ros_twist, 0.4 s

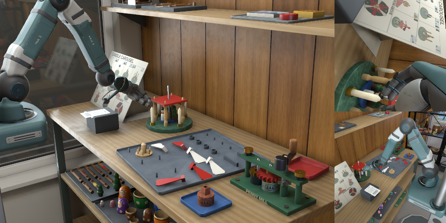R 610 74 123, 61 -42 -67, 60 80 4, 16, tips 13 31 124, 24 61 125, 7 63 125. Base. Camera -173 -1428 637, 48 82 -31, 86 -51 -3

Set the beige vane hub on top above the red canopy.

twist: {linear: {x: -0.091, y: -0.145, z: 0.000}, angular: {x: 0.34, y: 0.21, z: -0.50}}
gripper: {position: 0.025}
thumb: {thumb_x: 0.000, thumb_y: -0.003, thumb_z: 0.000}
index: {index_x: 0.000, index_y: 0.005, index_z: 0.003}
middle: {middle_x: 0.000, middle_y: 0.000, middle_z: 0.000}
cmd_vel: {linear: {x: 0.000, y: 0.000}, angular: {z: 0.000}}
